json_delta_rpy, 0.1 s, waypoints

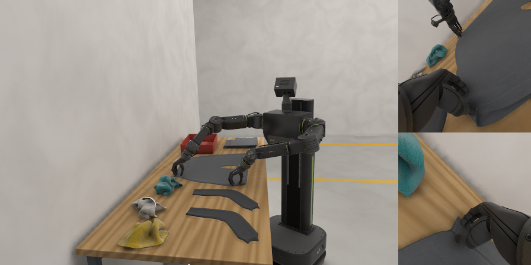R 665 -409 14, 0 0 -100, 56 -83 0, 23, tips 13 23 104, 18 57 105, 4 59 105, -10 58 102, -24 59 92. L 550 -34 14, 0 0 -100, -56 83 0, 25, tips 13 -20 105, 17 -57 105, 4 -58 105, -10 -57 102, -23 -59 92. Base. Camera 1767 953 676, -67 -70 -22, -71 70 -6

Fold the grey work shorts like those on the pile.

{"right": {"position": {"x": -1.2, "y": 3.6, "z": -4.1}, "rotation": {"roll": 0.2, "pitch": 0.2, "yaw": 0.0}, "grip": 0.00, "thumb": {"thumb_x": 3.0, "thumb_y": 26.8, "thumb_z": -10.1}, "index": {"index_x": -0.5, "index_y": -12.1, "index_z": -3.5}, "middle": {"middle_x": -0.1, "middle_y": -6.0, "middle_z": -2.1}, "ring": {"ring_x": -0.1, "ring_y": -2.5, "ring_z": 0.0}, "little": {"little_x": 0.1, "little_y": -2.3, "little_z": 0.0}}, "left": {"position": {"x": 2.2, "y": -2.8, "z": -3.7}, "rotation": {"roll": 0.1, "pitch": 0.1, "yaw": -0.1}, "grip": 0.00, "thumb": {"thumb_x": 2.5, "thumb_y": -26.8, "thumb_z": -9.6}, "index": {"index_x": 0.0, "index_y": 11.5, "index_z": -3.5}, "middle": {"middle_x": 0.0, "middle_y": 6.0, "middle_z": -2.0}, "ring": {"ring_x": -0.2, "ring_y": 4.3, "ring_z": 0.0}, "little": {"little_x": 0.4, "little_y": 4.3, "little_z": 0.0}}, "base": {"forward": 0.1, "left": -0.2, "turn_left": 0.0}}
